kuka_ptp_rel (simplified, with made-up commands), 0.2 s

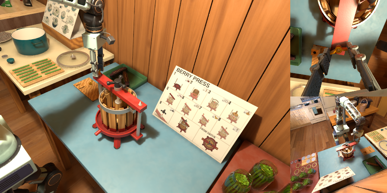R joints 5 18 15 96 -5 67 75, 497 63 287, -1 0 -100, -89 -46 1, 42. Torso joints 330. Base. Camera 79 -570 787, 58 48 -66, 68 -73 7

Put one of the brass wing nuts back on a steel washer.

PTP_REL {A1 -1.95, A2 -0.14, A3 -2.45, A4 0.06, A5 0.94, A6 -0.17, A7 13.14}
GRIP(29.8)
